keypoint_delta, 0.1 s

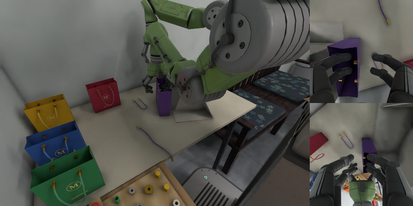R -9 282 734, 5 95 -31, 99 -1 13, 30, tips 18 -25 146, 18 21 146, -18 21 146, -18 -21 146. L 6 379 615, 0 100 0, -99 0 -12, 43, tips 18 30 131, 18 -29 130, -18 -29 131, -18 29 131. Base. Camera 509, -1 59 81, 100 2 0

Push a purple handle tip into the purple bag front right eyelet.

R500500500505500501496500499t500502500i500501500m500501500r500499500 L500500500504500501496500499t500500500i500500500m500500500r500500500 B500500500
